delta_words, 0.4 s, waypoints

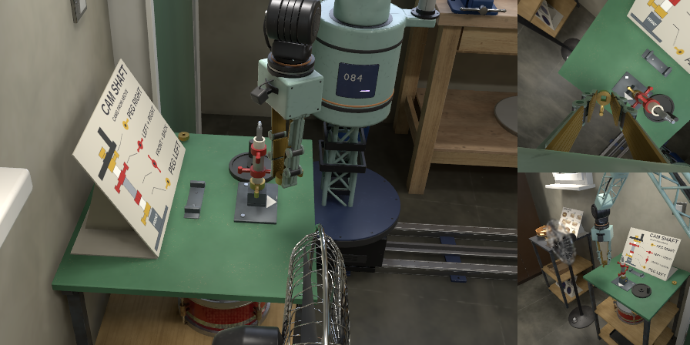R 78 799 1109, 0 100 -2, -47 2 88, 35. Camera 979, 2 59 81, 100 -3 0

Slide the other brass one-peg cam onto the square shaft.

R left 24 up 80 away 50 tipaway 1 ccw 36 close 34
